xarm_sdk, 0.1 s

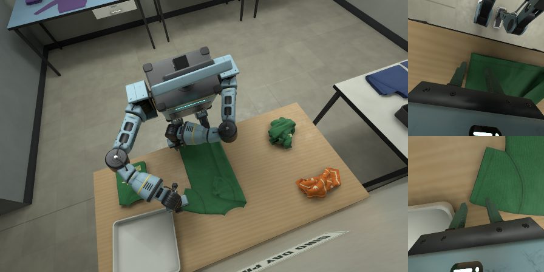R 593 -228 43, 0 5 -100, 0 100 5, 42. L 241 -134 40, 0 4 -100, 0 100 4, 42. Base. Camera 818 -90 1131, -48 10 -87, 33 94 -7
right.set_servo_cartesian([592.6, -227.9, 42.9, 177.1, -0.1, -179.8])
right.set_gripper_position(322)
left.set_servo_cartesian([241.0, -134.0, 39.8, 177.6, 0.3, 179.9])
left.set_gripper_position(326)
base.move(0.0, 0.0, 0.0)

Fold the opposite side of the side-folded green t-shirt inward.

right.set_servo_cartesian([593.6, -227.9, 26.9, 177.1, 0.0, -179.8])
left.set_servo_cartesian([240.0, -135.0, 23.8, 177.6, 0.3, 179.9])
